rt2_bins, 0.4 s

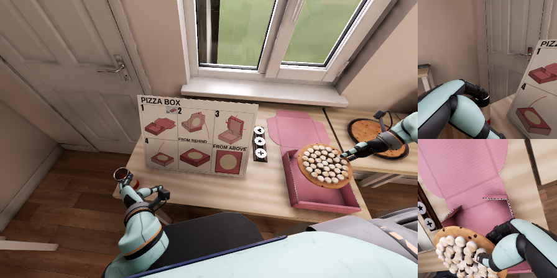R 253 -534 1001, -4 98 -18, 0 -18 -98, 14, tips 12 33 104, 18 59 104, 3 60 104. L 292 134 1011, 66 -24 -71, -47 -87 -14, 81, tips 13 10 103, 18 -89 104, 3 -89 105. Base. Head -12 52. Camera 78 -19 1479, 58 -13 -81, -21 -98 0

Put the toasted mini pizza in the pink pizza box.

0 117 123 128 127 127 131 255 128 128 128 128 128 128 128 128 128 128 128 128 128 128 128 0 128 128 128 128 128 128 128 128 128 128 128 128 128 128
